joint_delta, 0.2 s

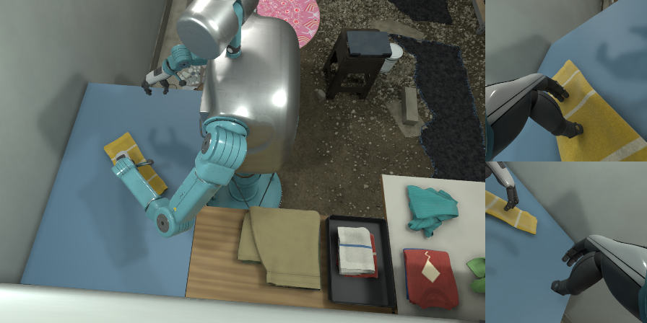R joints -5 24 -17 128 8 -66 18, 396 -191 123, 14 3 -99, 97 21 15, 46, tips 15 16 124, 21 78 125, 4 77 125. L joints 34 32 -56 86 45 -44 -6, 466 123 25, 0 0 -100, -68 73 0, 64, tips 15 -8 124, 21 -86 126, 4 -86 125. Torso joints 372. Base. Camera -14 579 1213, 2 -40 -92, -100 -8 2

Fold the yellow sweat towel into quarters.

Rt500500500i500500501m500500500 L499499500499499501500501t500500500i500500500m500500500 B500500500
